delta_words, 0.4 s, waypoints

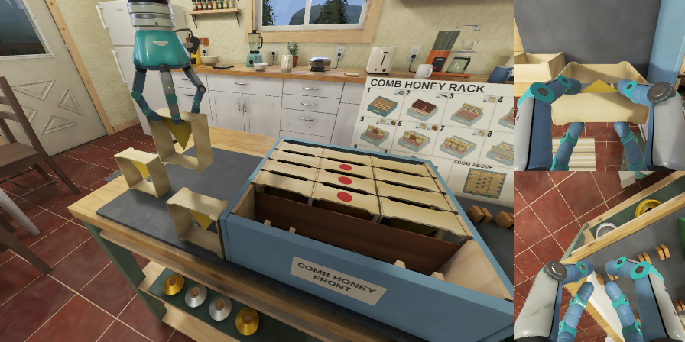R 487 145 -79, 3 100 1, 10 -1 99, 22, tips 0 -18 123, 18 0 123, 0 18 123, -18 0 123. L -155 114 364, 0 100 -1, 92 0 38, 56, tips 0 35 123, 35 0 123, 0 -34 123, -34 0 123. Base. Head 28 34. Camera 358, 0 56 83, 100 0 0

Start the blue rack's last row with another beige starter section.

R right 0 tipaway 0 close 1t500499500i501500500m500500500r500500500 L right 136 up 21 near 85 tipaway 0 close 15t500499499i497500500m500503500r503500500 B500500500
